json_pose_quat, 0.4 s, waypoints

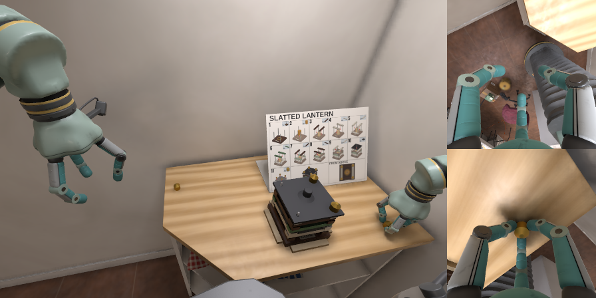R 242 -671 16, 0 0 -100, -100 1 0, 22, tips 0 -18 147, 17 10 147, -17 10 147. L 451 108 316, 0 0 -100, 0 -100 0, 63, tips 0 40 147, 35 -20 147, -35 -20 147. Base. Camera 105 -34 604, 74 -29 -61, -36 -93 0
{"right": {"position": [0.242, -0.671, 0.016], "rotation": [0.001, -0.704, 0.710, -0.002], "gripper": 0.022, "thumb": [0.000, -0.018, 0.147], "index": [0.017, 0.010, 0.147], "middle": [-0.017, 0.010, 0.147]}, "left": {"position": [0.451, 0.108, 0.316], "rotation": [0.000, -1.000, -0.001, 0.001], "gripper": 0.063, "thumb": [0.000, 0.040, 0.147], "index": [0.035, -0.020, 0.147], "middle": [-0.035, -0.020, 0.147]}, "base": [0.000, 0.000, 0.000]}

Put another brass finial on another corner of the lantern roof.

{"right": {"position": [0.243, -0.670, 0.020], "gripper": 0.005, "thumb": [0.000, -0.011, 0.143], "index": [0.007, 0.003, 0.141], "middle": [-0.007, 0.005, 0.142]}, "left": {"gripper": 0.064, "thumb": [0.000, 0.041, 0.147]}}
